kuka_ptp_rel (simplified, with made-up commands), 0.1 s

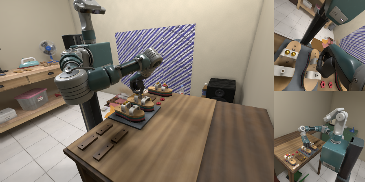R joints 80 42 -78 105 122 -99 -90, 392 -81 96, 1 1 -100, -92 38 0, 0, tips 18 40 104, 20 51 105, 7 43 73, -10 40 65, -21 39 58. Torso joints 634. Base. Camera 698 -644 390, -44 81 -39, 89 45 -9

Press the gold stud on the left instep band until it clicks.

PTP_REL {A1 -0.12, A2 0.03, A3 -0.96, A4 -0.17, A5 -0.42, A6 0.73, A7 -0.68}
SET_thumb({thumb_x 0.2, thumb_y 1.1, thumb_z 0.3})
SET_torso({t1 1.6})
